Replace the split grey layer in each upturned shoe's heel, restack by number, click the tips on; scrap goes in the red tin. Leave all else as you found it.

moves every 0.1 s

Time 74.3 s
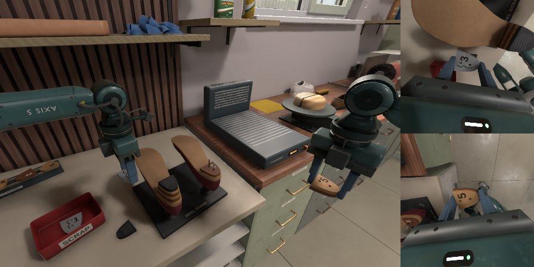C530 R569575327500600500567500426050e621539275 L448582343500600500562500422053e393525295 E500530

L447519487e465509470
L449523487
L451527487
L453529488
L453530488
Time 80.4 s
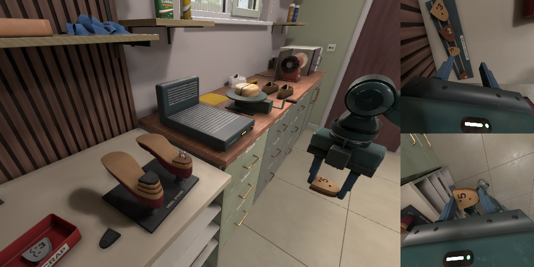C530 R569575327500600500567500426050e622539279 L321575315500600500562500422060e367533255 E500530

B489523456
B492516469
B495509483
hold
hold
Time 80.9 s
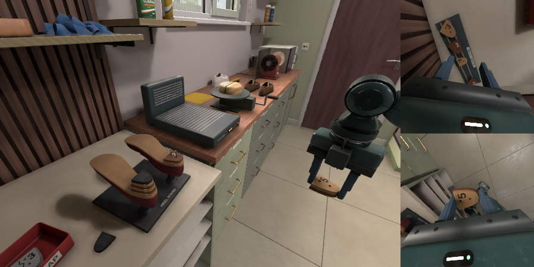C530 R569575327500600500567500426050e621539275 L321575315500600500563500422060e366533256 E500530

hold
hold
hold
L500504503501496499500
L499509506502491498500
L499519513505484495500
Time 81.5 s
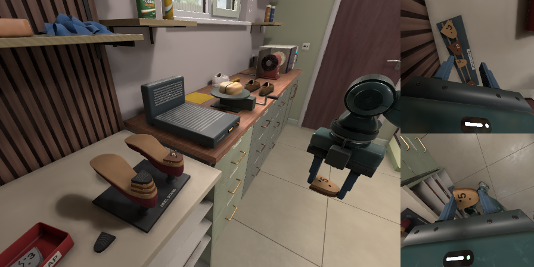C530 R569575327500600500567500426050e621539275 L321578317502600502569500428060e366533257 E500530

L498527518508476493500
L497534524510469493500
L495538527512465494500
L494539529514464495500
L493538528515463496500
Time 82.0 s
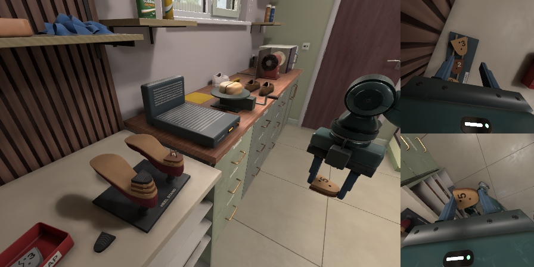C530 R569575327500600500567500426050e621539275 L319596330506597525597500477060e368539262 E500530

L493535526515466498500
L494530522513471500500
L495521515509479501500
L497513509506487501500
L499506505503494501500
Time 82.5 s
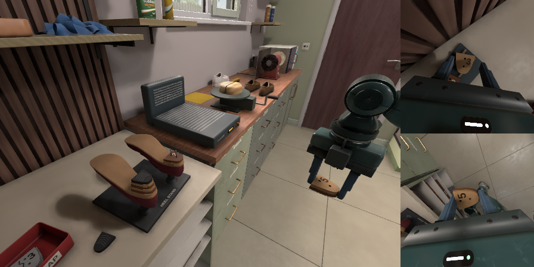C530 R569575327500600500567500426050e621539275 L316608338493591541599500516060e366544258 E500530

hold
hold
hold
L498506498500500500496
L496511496500499500500
L496514498
